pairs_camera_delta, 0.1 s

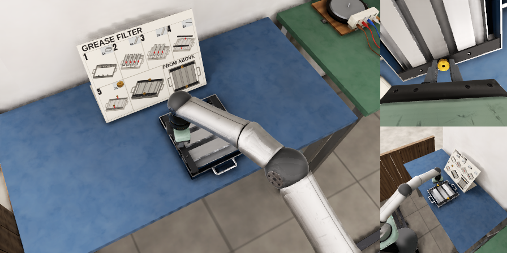R -36 48 1205, -4 51 86, 19 85 -49, 24. Base. Camera 1113, 3 -51 -86

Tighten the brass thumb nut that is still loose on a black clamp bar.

position x=+1 y=+0 z=+0 rotation rx=-1.0 ry=+14.9 rz=+24.2 grip=-24 | base forward=+0 left=+0 turn_left=+0.0
